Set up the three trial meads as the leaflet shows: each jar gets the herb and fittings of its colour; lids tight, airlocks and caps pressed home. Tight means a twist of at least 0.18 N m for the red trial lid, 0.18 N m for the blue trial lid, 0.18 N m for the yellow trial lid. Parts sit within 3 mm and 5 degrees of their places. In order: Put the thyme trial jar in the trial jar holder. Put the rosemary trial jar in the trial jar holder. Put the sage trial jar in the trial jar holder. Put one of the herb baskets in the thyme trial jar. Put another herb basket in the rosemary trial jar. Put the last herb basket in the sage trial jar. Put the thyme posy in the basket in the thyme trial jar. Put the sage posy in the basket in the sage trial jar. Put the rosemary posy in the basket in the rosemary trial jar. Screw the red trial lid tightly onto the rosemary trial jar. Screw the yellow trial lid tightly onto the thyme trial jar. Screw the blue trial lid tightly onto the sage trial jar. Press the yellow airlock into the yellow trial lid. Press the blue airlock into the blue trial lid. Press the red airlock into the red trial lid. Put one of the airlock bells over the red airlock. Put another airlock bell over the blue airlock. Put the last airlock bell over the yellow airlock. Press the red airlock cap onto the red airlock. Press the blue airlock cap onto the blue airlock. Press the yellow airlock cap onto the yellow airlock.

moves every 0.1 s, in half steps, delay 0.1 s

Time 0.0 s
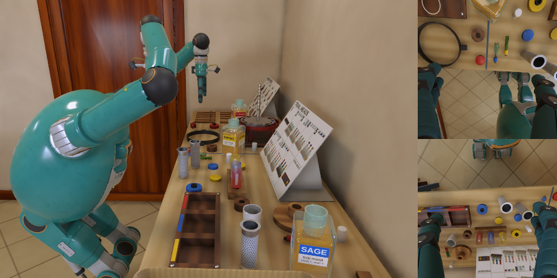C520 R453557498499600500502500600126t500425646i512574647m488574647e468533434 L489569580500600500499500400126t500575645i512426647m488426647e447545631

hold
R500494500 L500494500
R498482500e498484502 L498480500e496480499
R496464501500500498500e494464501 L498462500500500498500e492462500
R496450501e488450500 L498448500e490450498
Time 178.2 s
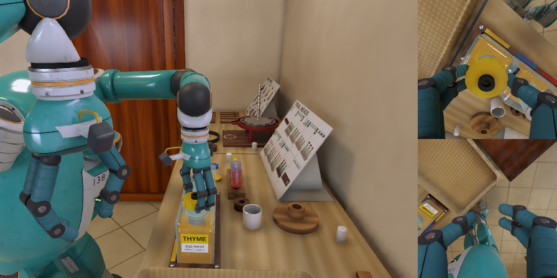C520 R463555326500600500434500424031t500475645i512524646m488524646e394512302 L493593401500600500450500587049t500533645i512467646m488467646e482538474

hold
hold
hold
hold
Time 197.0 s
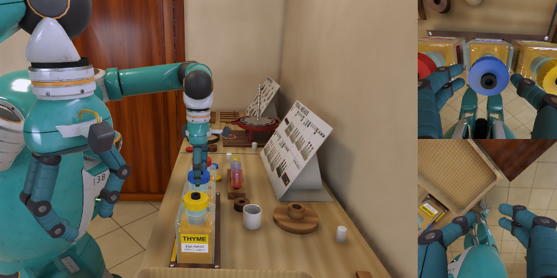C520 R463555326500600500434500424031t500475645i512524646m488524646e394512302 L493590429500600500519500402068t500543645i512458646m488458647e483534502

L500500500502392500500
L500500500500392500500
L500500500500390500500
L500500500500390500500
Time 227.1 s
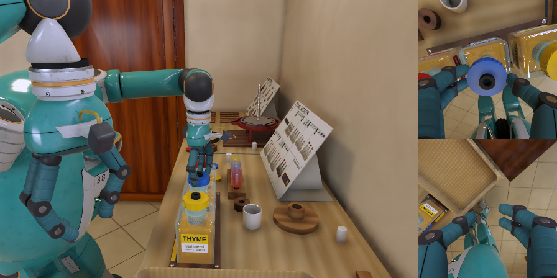C520 R463555326500600500434500424031t500475645i512524646m488524646e394512302 L493591428500600500470501405050t500534645i512468646m488467646e484541501

L500506502t500467488i500525492m500527492
Lt500468489i500525493
L500504502500502502500i500524493m500526493
L500504502500512502500t500469489m500525493
L500504502500522500500
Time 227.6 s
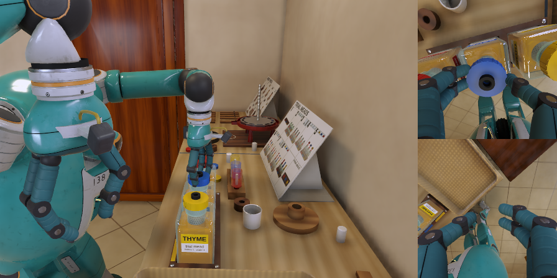C520 R463555326500600500434500424031t500475645i512524646m488524646e394512302 L494591428500600500468500405049t500534645i512469646m488467646e484541501

L500504502500528500500t500469490i500523494
L500504502500528500500
L500504502500528500500
L500504502500528500500
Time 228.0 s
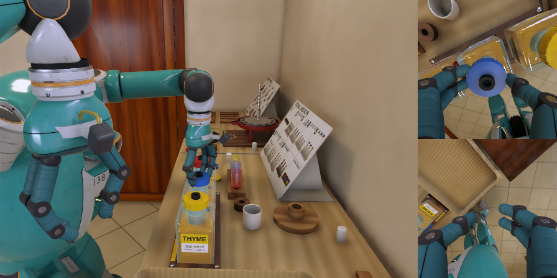C520 R463555326500600500434500424031t500475645i512524646m488524646e394512302 L493591428500600500448501414049t500534645i512468646m488467646e484541501

L500504502500530500500
L500504502500530500500
L502504502500528500500
L502504502500528502500
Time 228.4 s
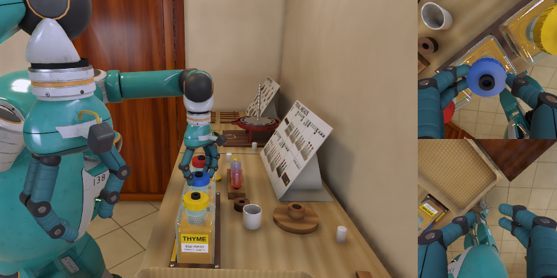C520 R463555326500600500434500424031t500475645i512524646m488524646e394512302 L493592428500600500434501425049t500534645i512469646m488467646e484541501

L502504502500522500500
L500500500500494500500
L502500500
L502500500500496500500
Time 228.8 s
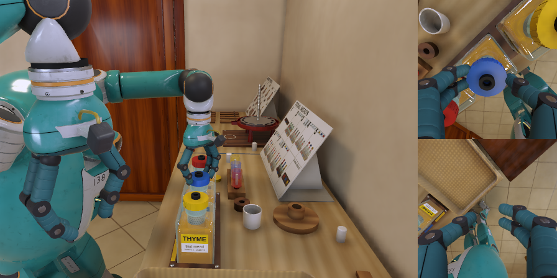C520 R463555326500600500434500424031t500475645i512524646m488524646e394512302 L493591428500600500431500428049t500534645i512469646m488467646e484541501

hold
hold
L500502500500506500500
L500502500500510500500
hold
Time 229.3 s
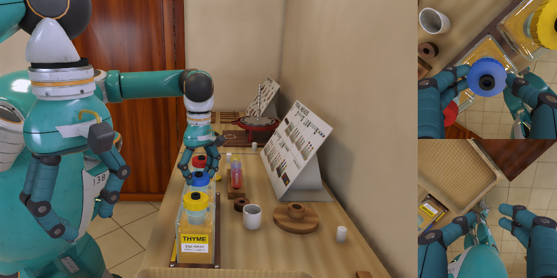C520 R463555326500600500434500424031t500475645i512524646m488524646e394512302 L493591428500600500429500430049t500534645i512469646m488467646e484541501

hold
Lt500477494i500517496m500518496
Lt500492499i500506499m500506499
Lt500501500i500499500m500499500
Lt500502500i500498500m500498500
Lt500503500i500497500m500497500
Lt500503500i500496500m500496500
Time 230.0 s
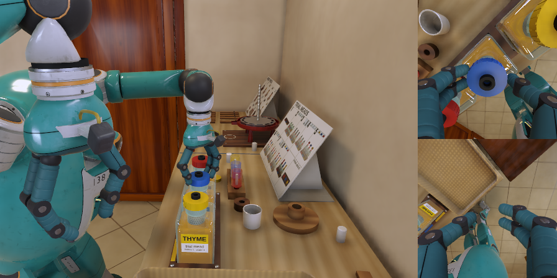C520 R463555326500600500434500424031t500475645i512524646m488524646e394512302 L493592428500600500428500431055t500537645i512466646m488465646e484541501

L500500500t500507500i500492500m500492500
Lt500506500m500494500
Lt500504500
hold
L500496500
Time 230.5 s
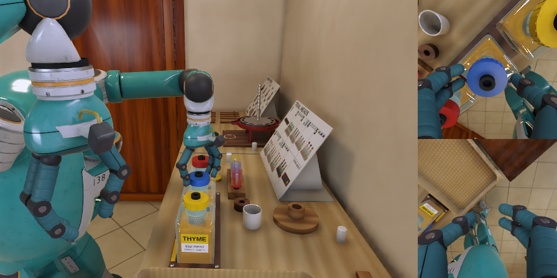C520 R463555326500600500434500424031t500475645i512524646m488524646e394512302 L493592428500600500428500431068t500543645i512459646m488459646e484541501

L500474500
L500446500
L502418502
L504410509500502500500e489428504
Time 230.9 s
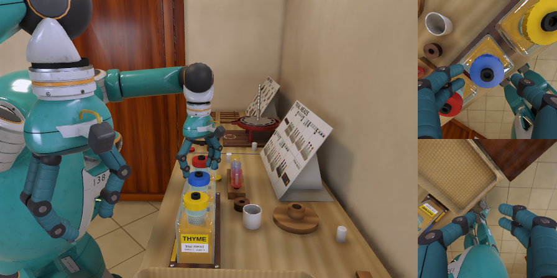C520 R463555326500600500434500424031t500475645i512524646m488524646e394512302 L493581428500600500428500431068t500543645i512459646m488458646e483535500

L516442542500504500500e487444536
L529484577500506500500
L536516597500506502500
L539522598500506500500
